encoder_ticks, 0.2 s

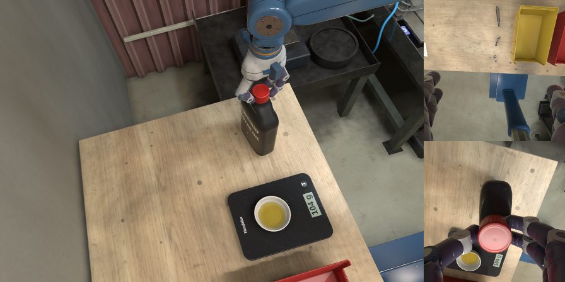R joints 139 45 63 -34 -68 143, 550 -569 215, 1 -1 -100, -96 -28 -1, 29, tips 0 -24 143, 12 21 144, -12 22 145. L joints 162 0 73 0 -87 90, 541 231 461, 0 0 -100, 0 -100 0, 126, tips 0 75 145, 12 -74 147, -12 -74 147. Torso joints 824. Camera 716 -167 838, -5 -46 -89, -96 26 -8
3626,2555,2762,1661,1270,3680,29,0,-24,143,12,21,144,-12,22,145,3888,2048,2882,2048,1053,3072,126,0,75,145,12,-74,147,-12,-74,147,824

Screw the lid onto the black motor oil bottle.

3581,2554,2738,1692,1280,3673,14,0,6,131,12,-1,137,-12,-1,137,3872,2038,2860,2054,1043,3075,126,0,75,145,12,-74,147,-12,-74,147,822
